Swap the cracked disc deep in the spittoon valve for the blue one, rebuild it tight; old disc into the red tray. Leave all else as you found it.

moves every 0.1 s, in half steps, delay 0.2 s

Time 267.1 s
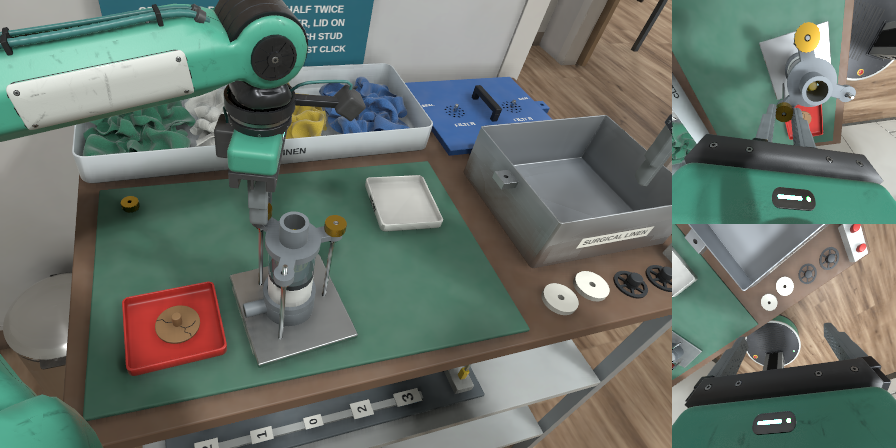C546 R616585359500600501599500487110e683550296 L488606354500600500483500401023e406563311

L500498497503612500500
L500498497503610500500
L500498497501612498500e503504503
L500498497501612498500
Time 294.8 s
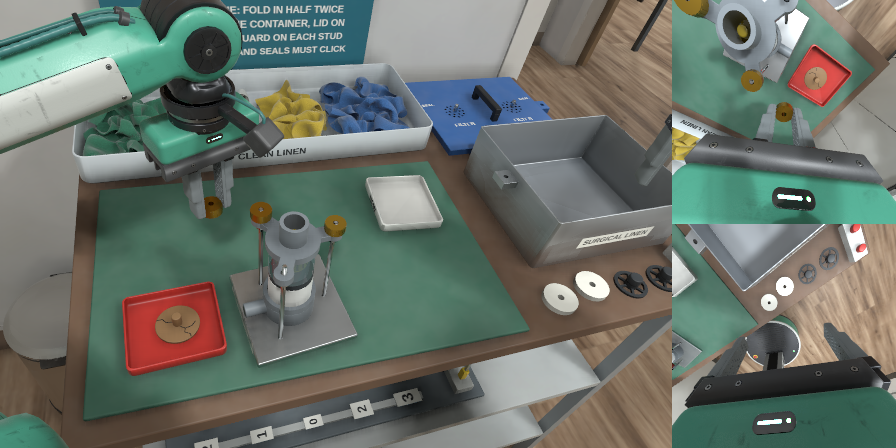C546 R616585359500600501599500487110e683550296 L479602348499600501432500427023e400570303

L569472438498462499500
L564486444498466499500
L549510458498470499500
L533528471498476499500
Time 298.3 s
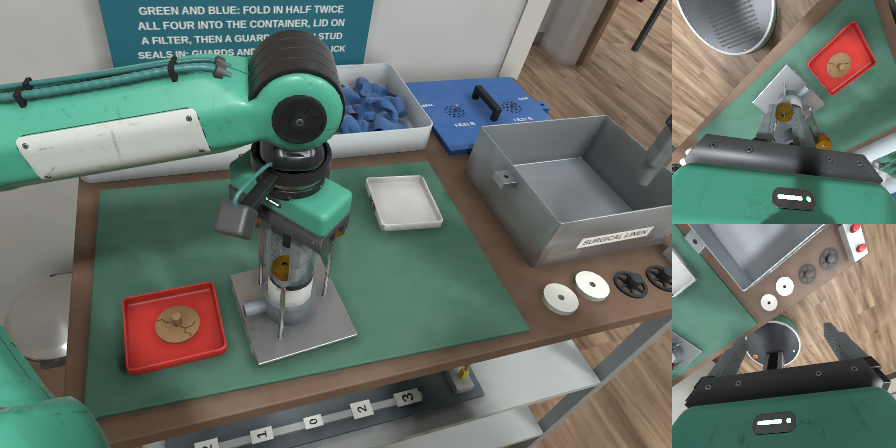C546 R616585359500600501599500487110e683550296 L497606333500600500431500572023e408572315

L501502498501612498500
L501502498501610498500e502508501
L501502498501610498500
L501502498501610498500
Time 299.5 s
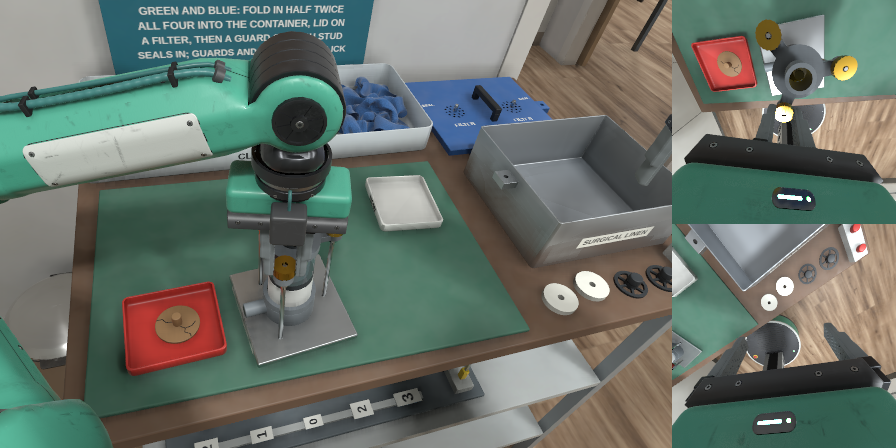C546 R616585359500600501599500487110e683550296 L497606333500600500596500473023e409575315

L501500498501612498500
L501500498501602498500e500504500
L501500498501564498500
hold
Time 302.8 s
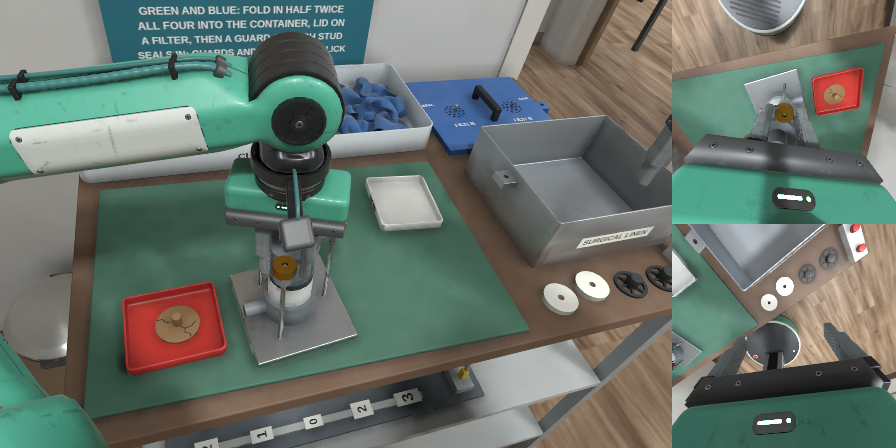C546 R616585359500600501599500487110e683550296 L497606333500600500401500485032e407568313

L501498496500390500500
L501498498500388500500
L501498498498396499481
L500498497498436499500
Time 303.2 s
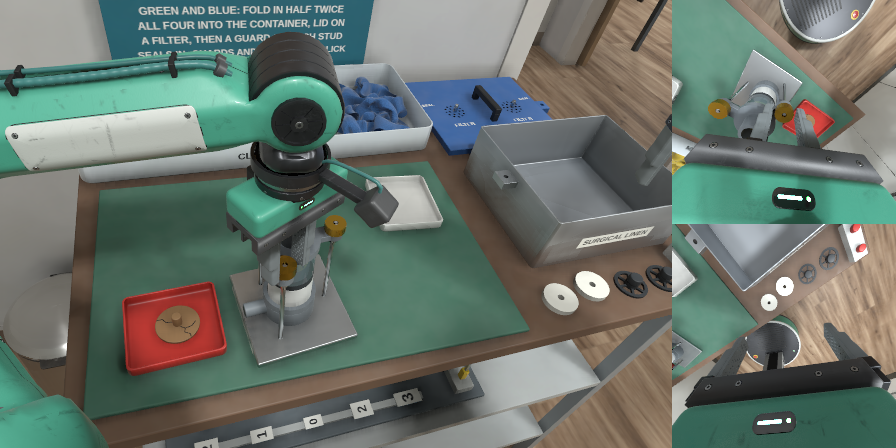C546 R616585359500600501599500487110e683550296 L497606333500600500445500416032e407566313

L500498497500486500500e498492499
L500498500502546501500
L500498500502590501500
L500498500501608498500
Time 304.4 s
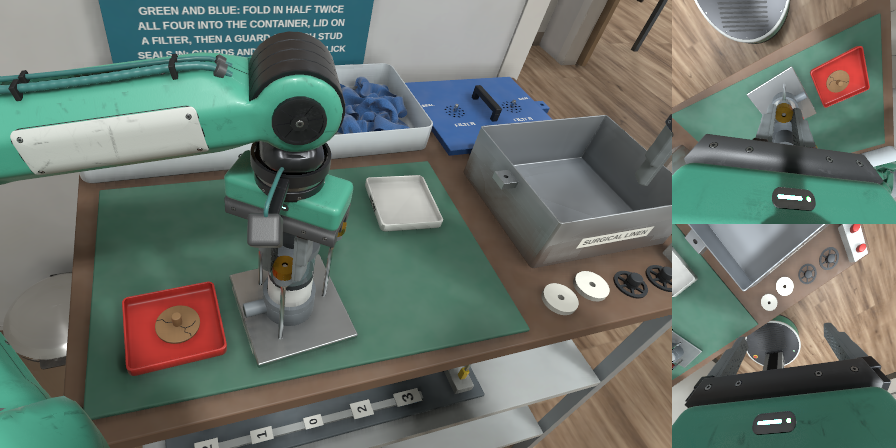C546 R616585359500600501599500487110e683550296 L497606333499600499414500552023e408569314

L503500500501612498500
L503500500501612498500e505506504
L501500498501612498500
L501500498501610498500
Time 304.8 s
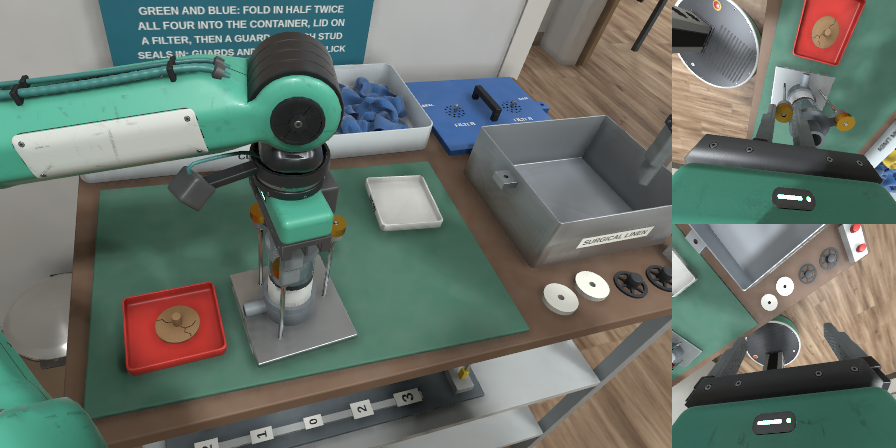C546 R616584359500600501599500487110e683550296 L497606333500600500493500600023e408571314

L501500498501614498500
L501500498501612498500e500504503
L501500498503612497500
L501500498503612497500
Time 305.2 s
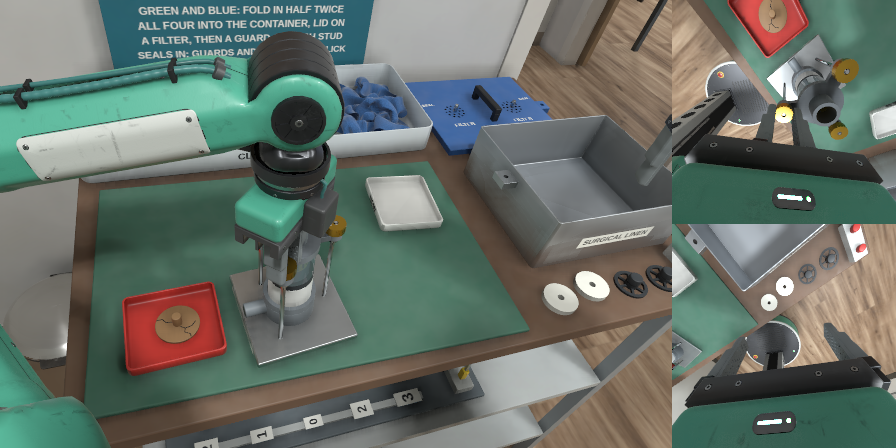C546 R616585359500600501599500487110e683550296 L497606333499600499571501571023e408572315

L501500498501610498500
L501500498501612498500
L501500498501612498500e503508503
L501500498503612497500
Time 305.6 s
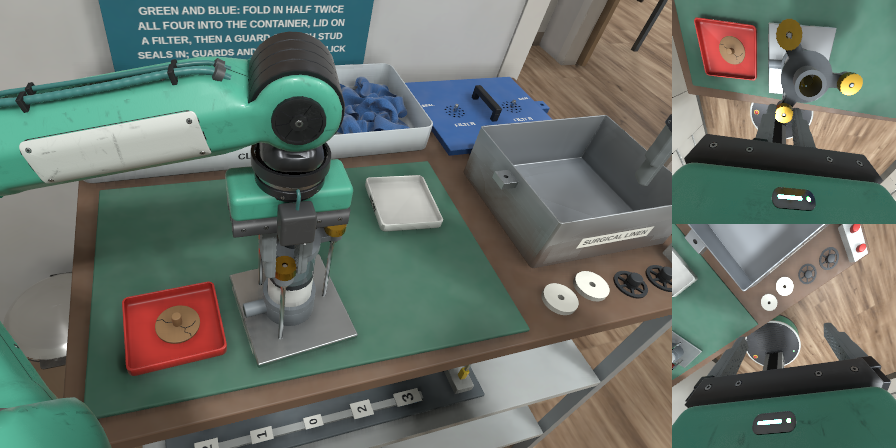C546 R616585359500600501599500487110e683550296 L497607333499600500600501495023e409575315

L500500497503612497500
L500500497501610498500e500506500
L500500497501604498500
L500500497501564498500
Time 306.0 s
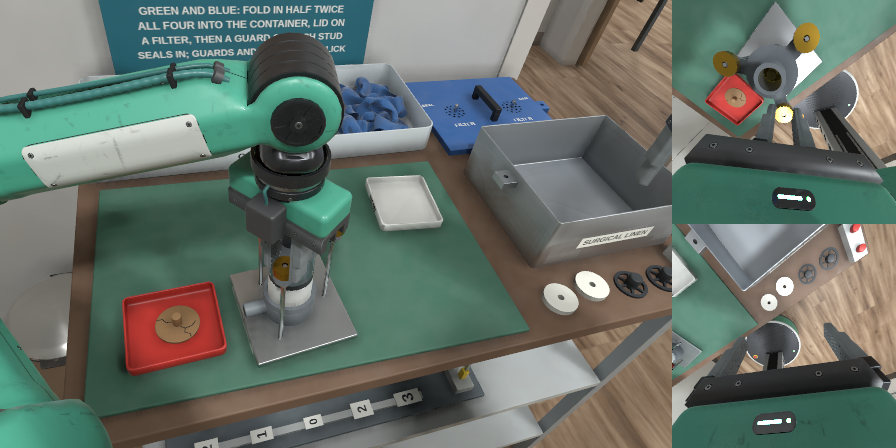C546 R616585359500600501599500487110e683550296 L497607333500600500570500428023e409576315

L500500497500522500500
L500500497500504500500
hold
hold
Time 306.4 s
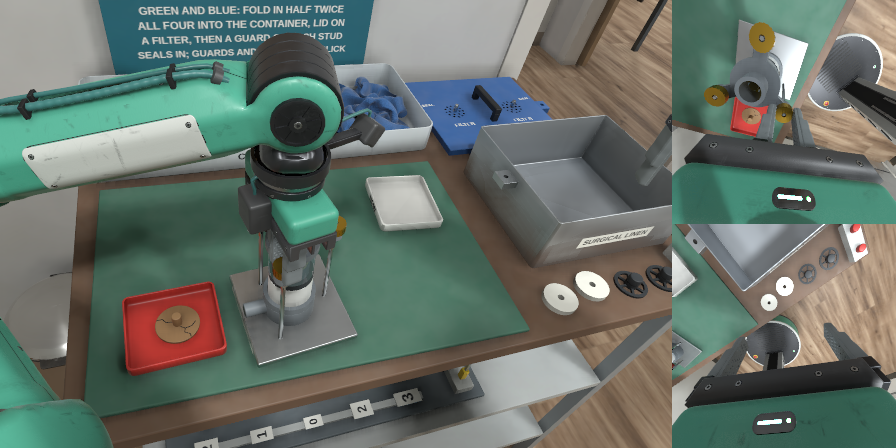C546 R616585359500600501599500487110e683550296 L497607333500600500547500412023e409576315

L500500497500498500510
L500500497500490500509
L500498497500452500500
L500498500500410500500
L501498498500392500500
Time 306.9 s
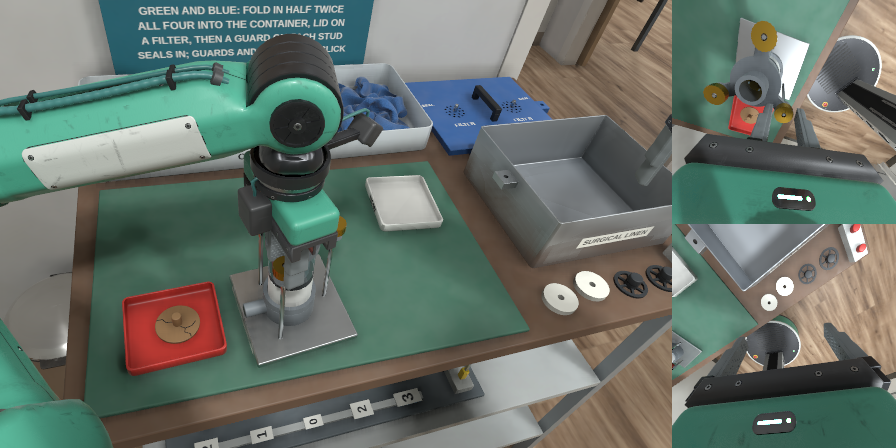C546 R616585359500600501599500487110e683550296 L497607333500600500567500426032e409576315

L500498497499388502500e496488499
L500498497499388502500
L501498498500390500500
L501498498500388500500
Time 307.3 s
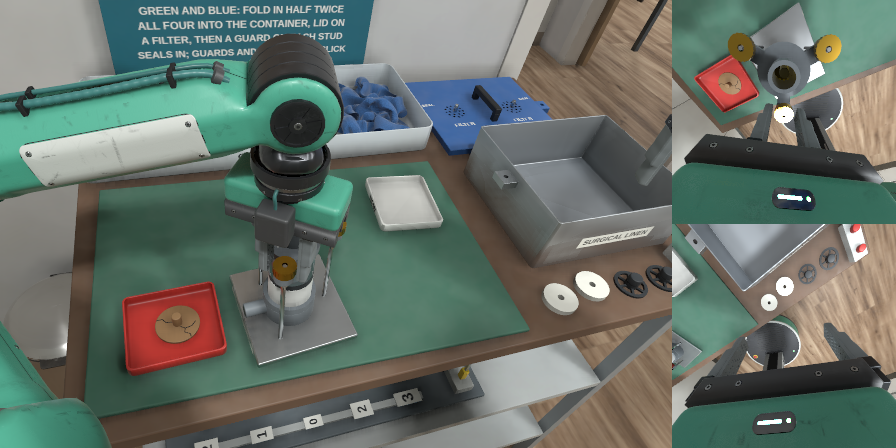C546 R616585359500600501599500487110e683550296 L497607333500600500600500501032e409574315

L500498497500390500500
L500498497500388500500e498488499
L500498497497388500500
L500498497497388500500
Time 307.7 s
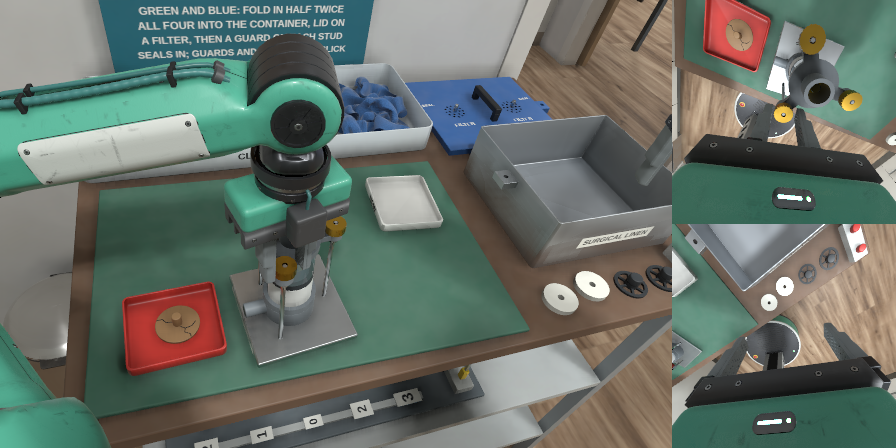C546 R616584359500600501599500487110e683550296 L497607333500600501565500576032e408573314

L501498498500390500500
L501498498500390500500
L500500497499388502500e498490499
L500500497499388502500
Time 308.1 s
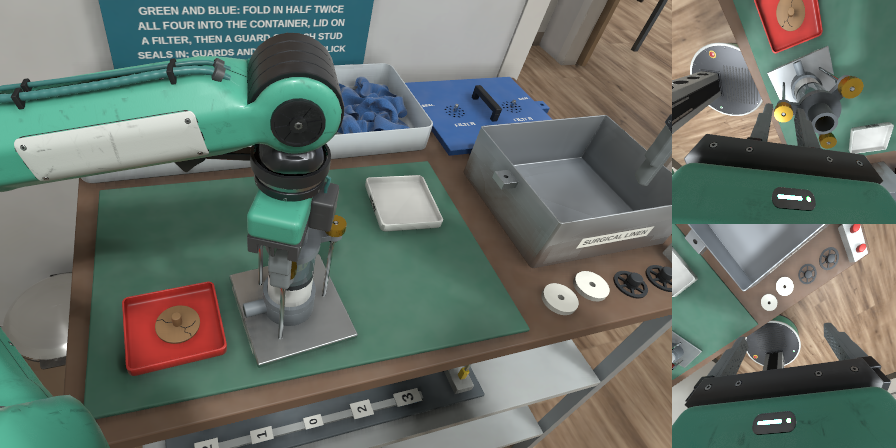C546 R616585359500600501599500487110e683549296 L497607333500600500497500600032e408572314

L501498498500388500500
L501498498498390499500
L500498497498390499500
L500498497500390500500e497490497
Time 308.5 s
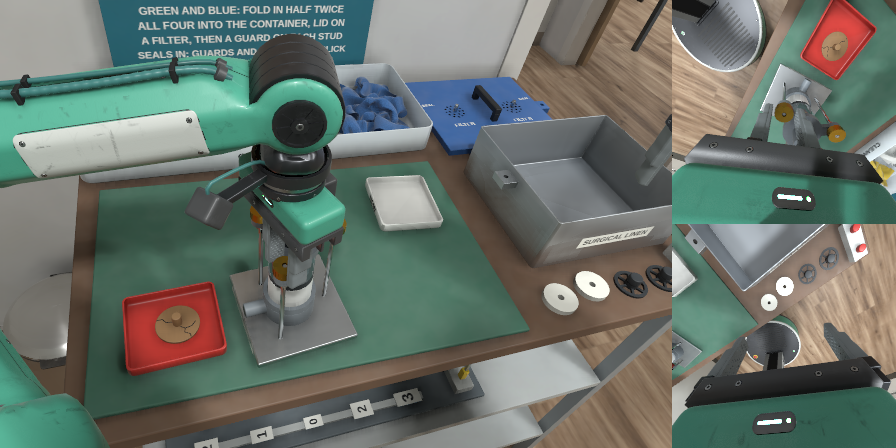C546 R616585359500600501599500487110e683549296 L497607333500600500423500564032e408570314

L500498497499388502500
L500498497497388500500
L501498498500388500500
L501498498500388500500e497488497
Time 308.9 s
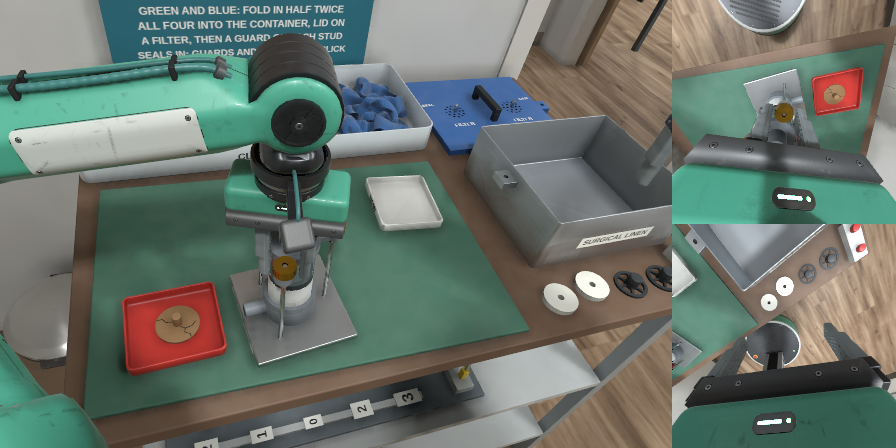C546 R616585359500600501599500487110e683549296 L497607333500600500401500486032e407568313

L500498497500390500500
L500498497500388500500
L500498497498396499481
L501498498498436499500
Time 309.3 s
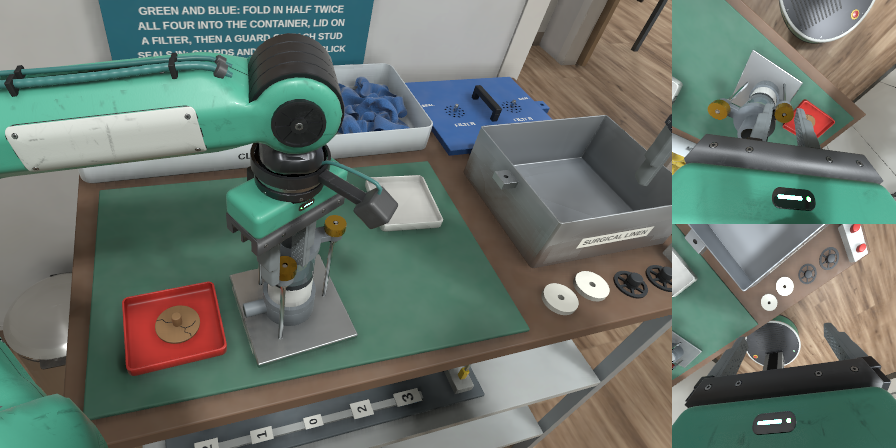C546 R616585359500600501599500487110e683550296 L497607333500600500453500412031e407566313

L500498500500486500500
L501498498502544501500
L501498498502590501500e502500504
L501498498500610500500
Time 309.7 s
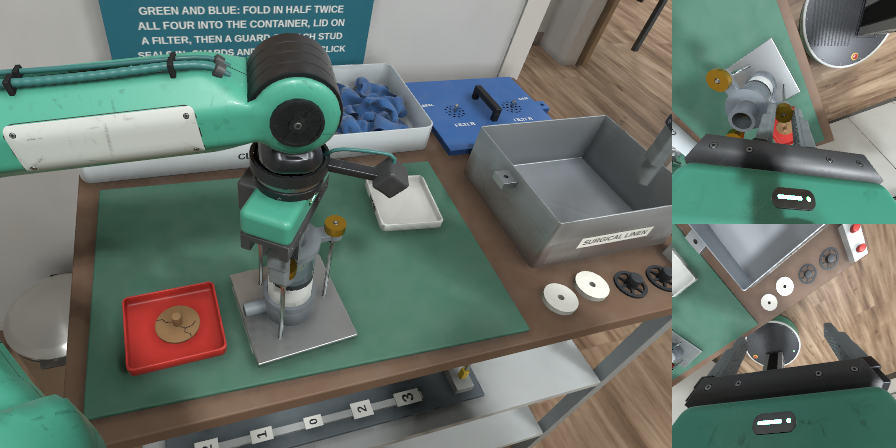C546 R616585359500600501599500487110e683550296 L497607333500600500448500414023e407566313

L501498498501610498500
L500498500501612498500
L500498500501610498500
L500498500503612500500e499506502
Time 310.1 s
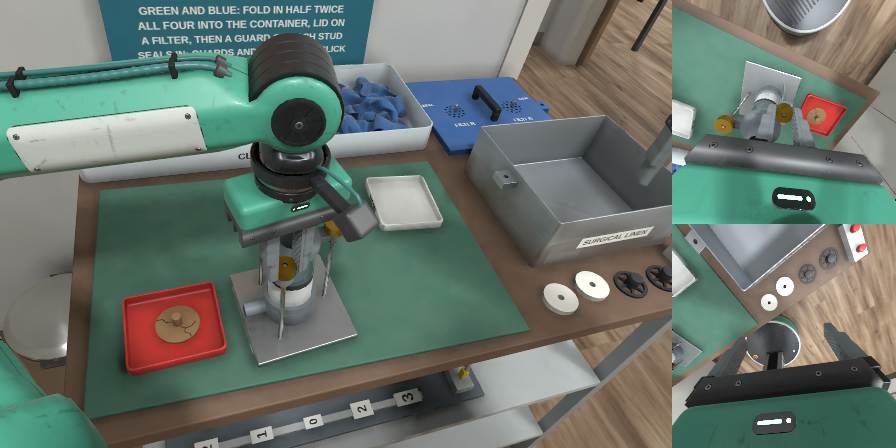C546 R616585359500600501599500487110e683550296 L497607333500600499404500471023e407568313

L501498498503612500500
L501498498501610498500
L501498498501612498500
L501500498501612498500e502504501
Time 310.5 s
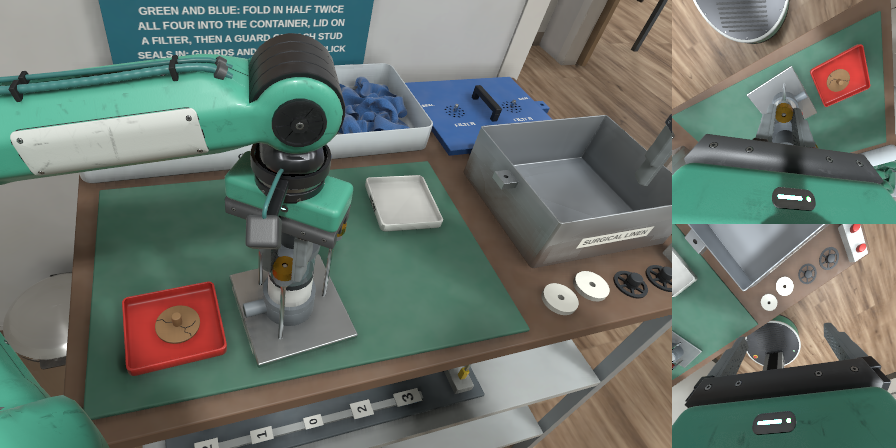C546 R616585359500600501599500487110e683550296 L497607333499600500415500552023e408569314

L501500498501612498500
L501500498501612498500
L501500498501612498500
L501500498501612498500
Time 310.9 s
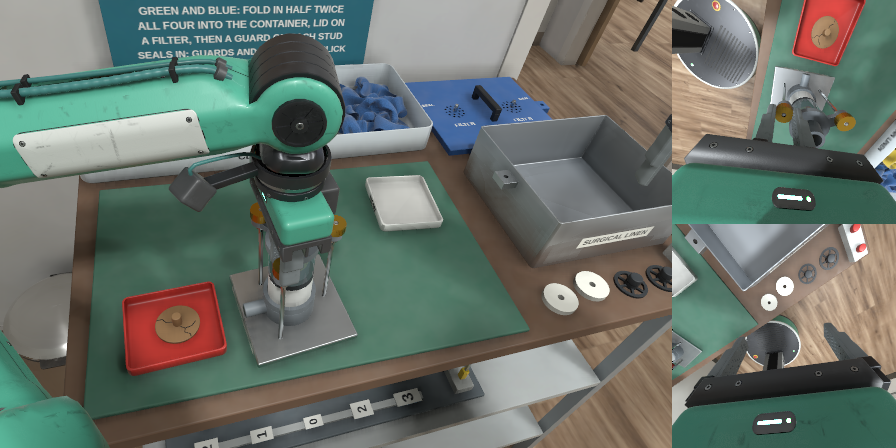C546 R616585359500600501599500487110e683550296 L497607333499600500493500600023e408571314

L501500498501612498500e502506501
L501500498501612498500
L501500498501612498500
L501500498501612498500
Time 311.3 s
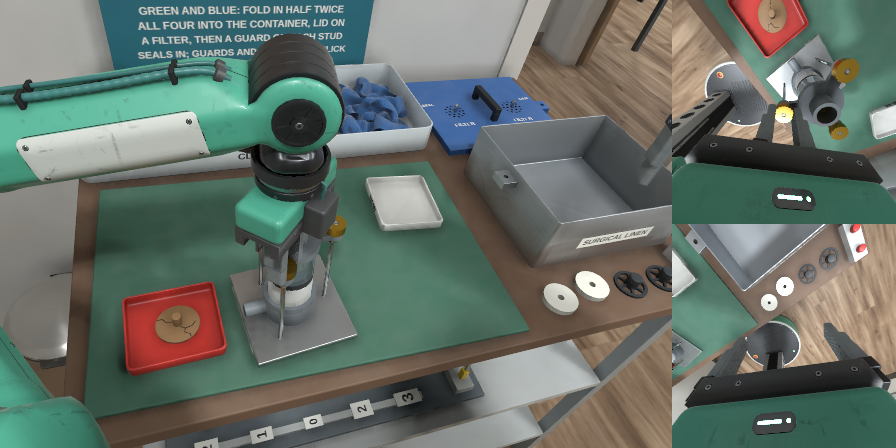C546 R616584359500600501599500487110e683550296 L497607333499600500562500578023e408572315

L501500498501612498500e502504501
L501500498501612498500
L501500498503610497500
L501500498503610497500
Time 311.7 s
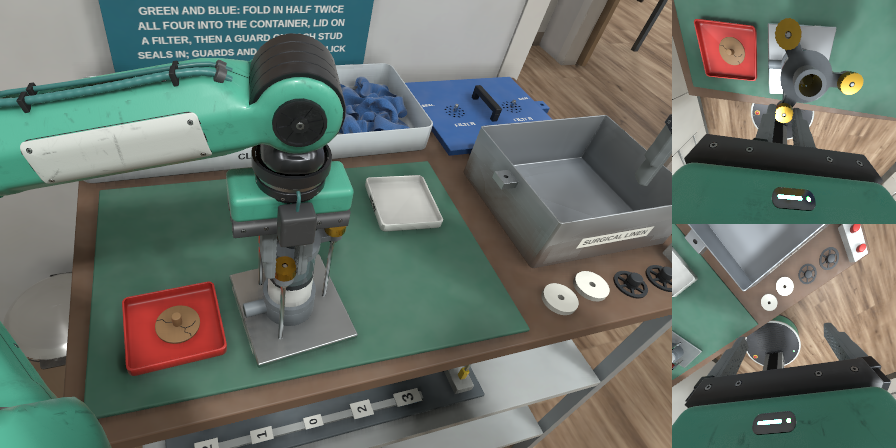C546 R616585359500600501599500487110e683550296 L497607333499600500600501505023e409574315

L500500497501612498500
L500500497501612498500e498508499
L500500497501604498500
L500500497501566498500
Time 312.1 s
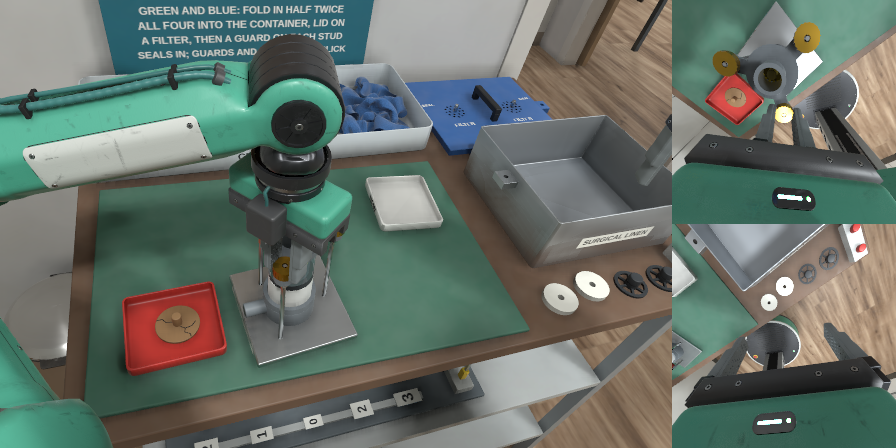C546 R616585359500600501599500487110e683550296 L497607333500600500563500422023e409576315

L500500497500524500500
hold
hold
L500500497500498500510
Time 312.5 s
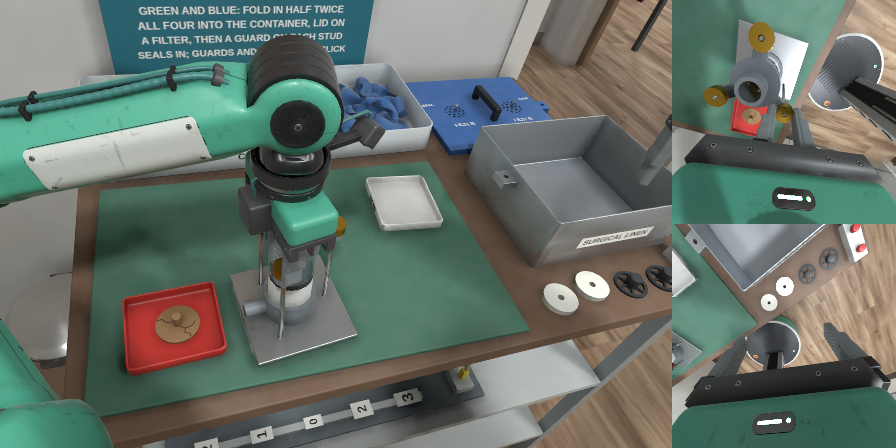C546 R616585359500600501599500487110e683550296 L497607333500600500547500412023e409577315

L500500497500490500509
L500500497500452500500
L501498498500410500500e496492499
L501498498500392500500
L500498497497390500500
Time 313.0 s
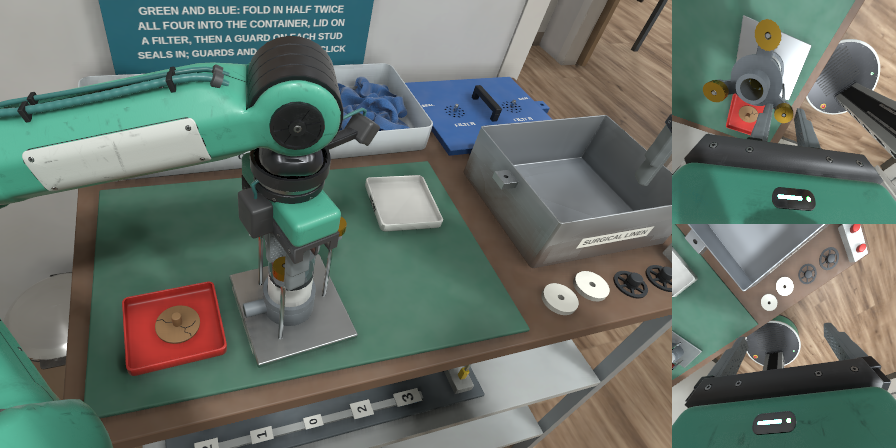C546 R616585359500600501599500487110e683550296 L497607333500600501575500434032e409576315

L500498497497390500500
L500498500500388500500e498488499
L500498500500388500500
L500498497499388502500
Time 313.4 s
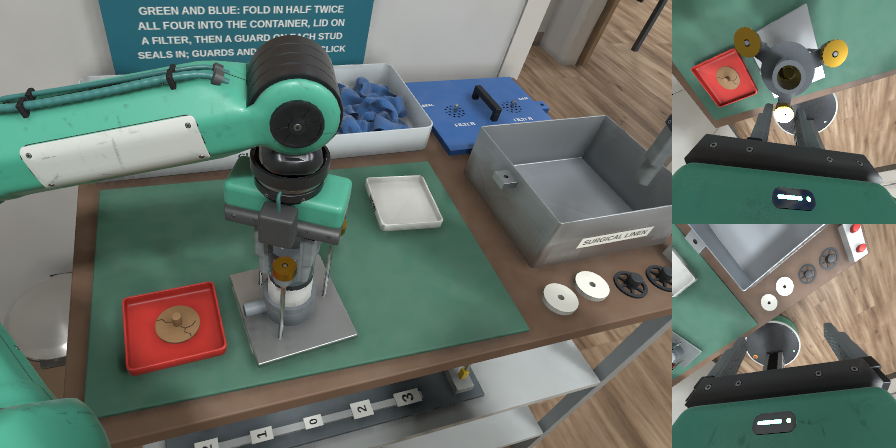C546 R616585359500600501599500487110e683549296 L497607333500600500599500511032e408574315

L501498496499388502500
L501498498500390500500
Re497504503 L501498498500388500500e498490499
L500498497499388502500
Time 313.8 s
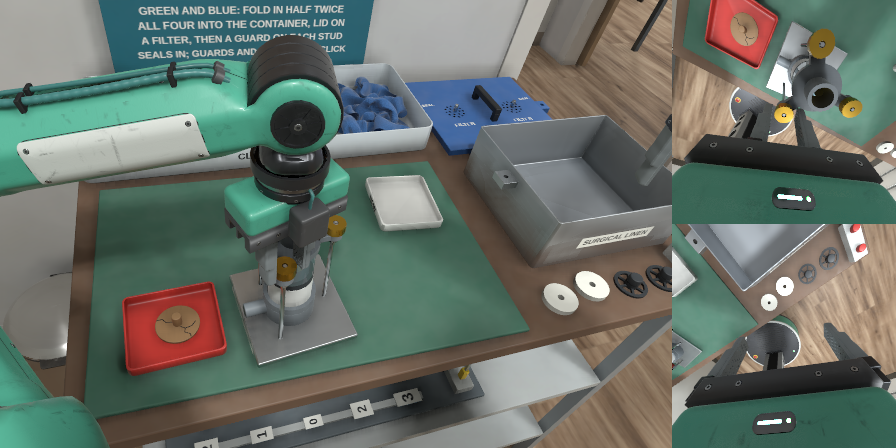C546 R616585359500600501599500487110e683549296 L497607333500600500565500576032e408573314

L500498497499388502500
L501498498498388499500
L500498497498388499500
L500498497499390502500e500488500
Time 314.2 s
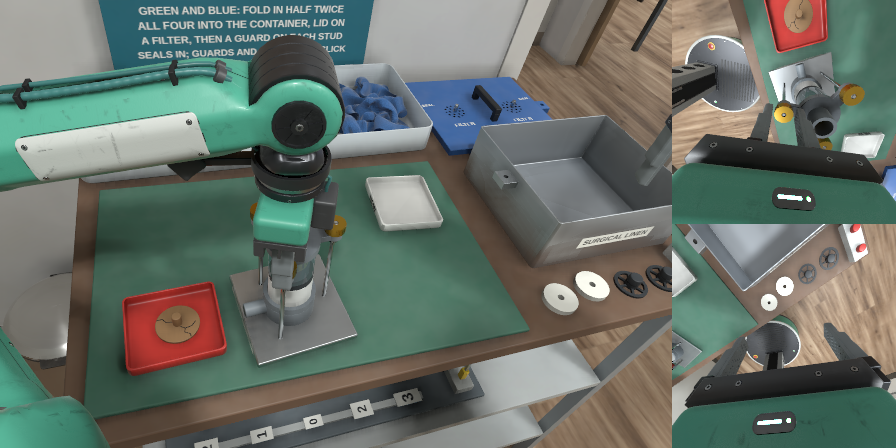C546 R616585359500600501599500487110e683550296 L497607333500600500487500599032e408571314

L500498497499390502500
L501496498500390500500
L501498498500388500500
L500500497500390500500
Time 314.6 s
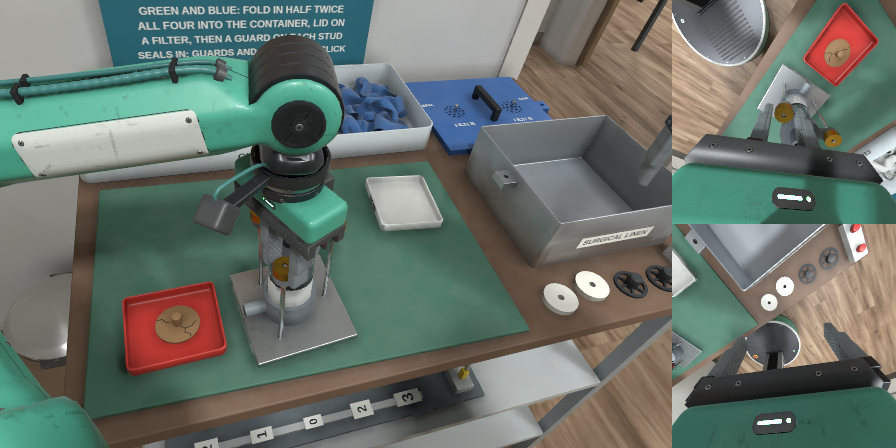C546 R616585359500600501599500487110e683550296 L497607333500600500417500556032e408569314

L500498497500388500500e498492499
L500498497498388499500
L501498498498388499500
L501498498499390502500e499492502
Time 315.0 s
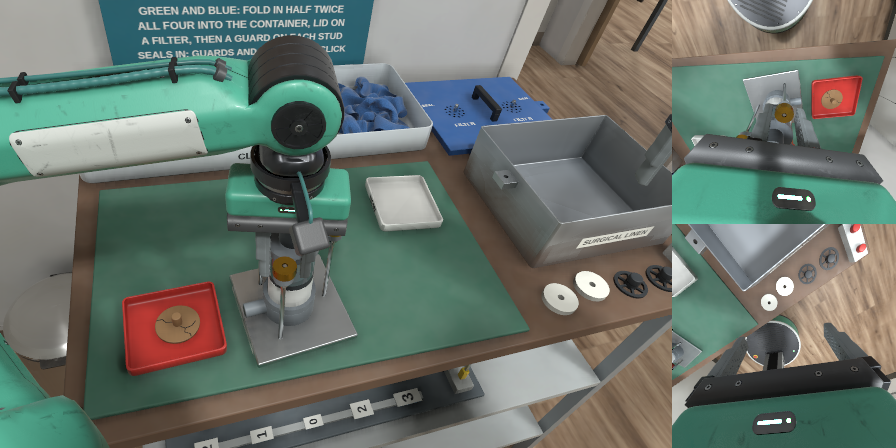C546 R616584359500600501599500487110e683550296 L497607333500600500403500475032e407568313

L501498498499388502500
L500498497500398500481
L500498497500438500500
L500498497500486500500
